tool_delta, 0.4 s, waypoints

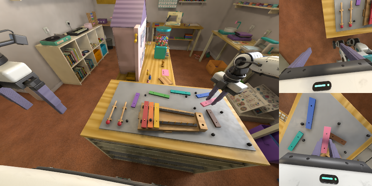R 432 439 351, 0 100 0, 34 0 -94, 27. L -340 275 190, 0 100 0, 99 0 -13, 128. Base. Head 8 47. Camera 533, 0 73 69, 100 0 0

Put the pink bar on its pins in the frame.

R420512494500500447473 L500500500 B500500500
